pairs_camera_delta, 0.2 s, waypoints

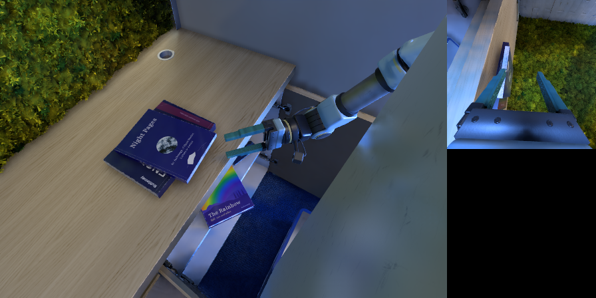R 17 -7 651, -96 25 -9, -6 -55 -83, 68. Camera 1028, -5 -55 -83

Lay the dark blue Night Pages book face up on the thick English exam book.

position x=+2 y=-11 z=-19 rotation rx=-0.1 ry=-1.2 rz=-1.8 grip=+11
